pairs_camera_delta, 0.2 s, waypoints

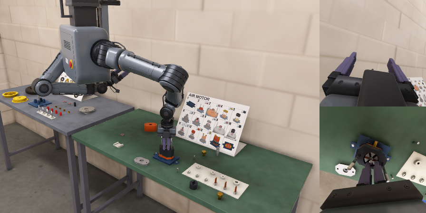R 36 219 1438, -2 93 35, 99 6 -10, 12. L -231 -252 1796, 74 -62 25, 52 31 -80, 94. Base. Camera 1640, 2 -94 -35

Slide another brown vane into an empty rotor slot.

R: position x=+13 y=-73 z=-39 rotation rx=+0.0 ry=+0.0 rz=+0.0 grip=+3 | L: rotation rx=+0.0 ry=+0.0 rz=+0.1 | base forward=+0 left=+0 turn_left=+0.0
